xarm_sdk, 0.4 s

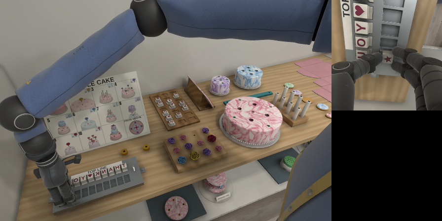R 757 174 898, 0 2 -100, -85 53 1, 16, tips 0 -19 177, 15 19 178, -15 20 178. Camera 244 271 1563, 46 -62 -64, -82 -57 -3
arm.set_servo_cartesian([756.7, 174.2, 898.0, 179.4, 1.0, -122.3])
arm.set_gripper_position(89)
arm.move_thumb(0.0, -19.2, 176.6)
arm.move_index(15.2, 19.0, 178.4)
arm.move_middle(-15.2, 19.6, 178.2)

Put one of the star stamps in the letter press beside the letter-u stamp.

arm.set_servo_cartesian([756.7, 174.0, 893.7, 179.4, 1.0, -122.3])
arm.set_gripper_position(8)
arm.move_thumb(0.0, -13.1, 174.5)
arm.move_index(15.2, 15.0, 176.9)
arm.move_middle(-15.2, 14.7, 176.8)
